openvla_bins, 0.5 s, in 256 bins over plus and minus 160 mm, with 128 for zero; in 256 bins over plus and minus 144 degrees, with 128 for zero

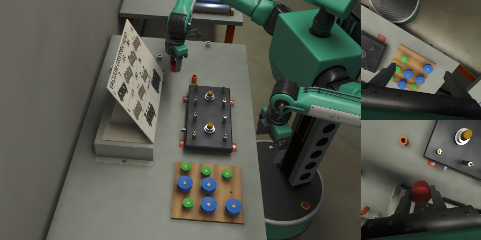R -22 -232 1600, -6 68 73, 47 66 -58, 41. L 273 78 1175, -5 69 72, 28 70 -65, 110. Base. Camera 1151, 5 -69 -72

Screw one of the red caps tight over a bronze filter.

173 196 79 128 121 120 73 128 128 128 128 128 128 255 128 128 128
